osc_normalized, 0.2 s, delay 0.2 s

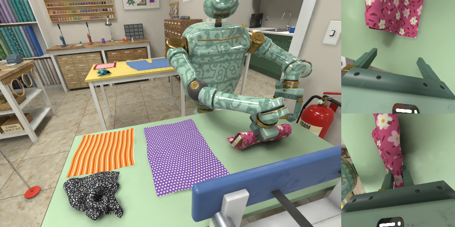R 526 -7 868, -39 26 -88, 91 -1 -41, 23. L 447 198 896, 25 -14 -96, -97 0 -25, 110. Base. Camera 995 -493 1338, -84 19 -51, 25 97 -5

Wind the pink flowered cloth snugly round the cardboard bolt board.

[-0.024, 0.001, 0.007, -0.004, -0.123, 0.000, 0.66, 0.000, 0.000, 0.000, 0.000, 0.000, 0.000, -1.00, 0.000, 0.000, 0.000]
